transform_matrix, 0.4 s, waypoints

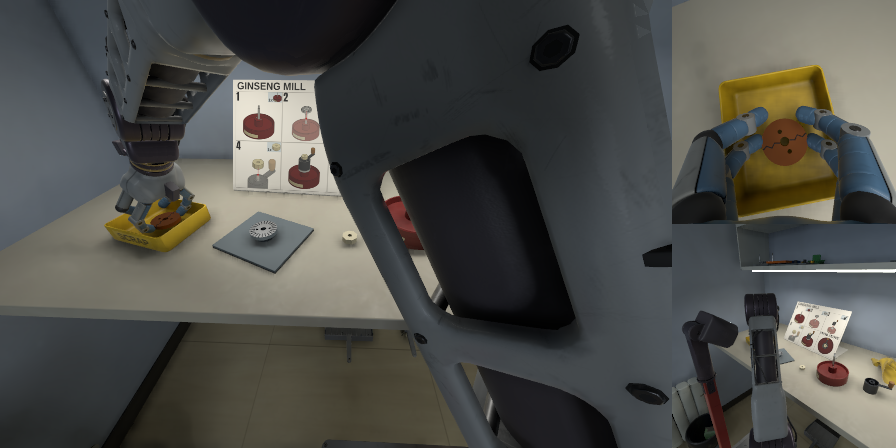R 731 599 39, 21 48 -85, 91 -41 0, 30, tips 18 -25 145, 18 21 144, -18 34 146, -18 -33 147. Camera 336 193 317, 80 3 -60, 4 -100 0
matrix: 0.349 0.912 0.214 0.731 0.774 -0.410 0.483 0.599 0.528 -0.003 -0.849 0.039; gripper: 0.030; thumb: 0.018 -0.025 0.145; index: 0.018 0.021 0.144; middle: -0.018 0.034 0.146; ring: -0.018 -0.033 0.147

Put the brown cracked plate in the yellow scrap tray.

matrix: 0.359 0.909 0.211 0.730 0.773 -0.416 0.478 0.599 0.523 -0.008 -0.853 0.028; gripper: 0.046; thumb: 0.018 -0.035 0.147; index: 0.018 0.033 0.146; middle: -0.018 0.033 0.146; ring: -0.018 -0.033 0.146
